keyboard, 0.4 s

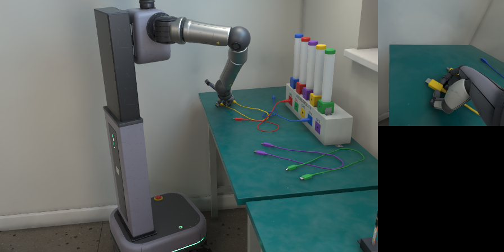R 120 655 1831, -37 83 41, 74 0 67, 8, tips 15 24 90, 15 53 91, 5 36 62, -8 34 55. Base. Camera 653, -2 38 92, 100 5 0

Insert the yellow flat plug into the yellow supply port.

> x4 thumb 0 2 -1 index 0 -3 -1
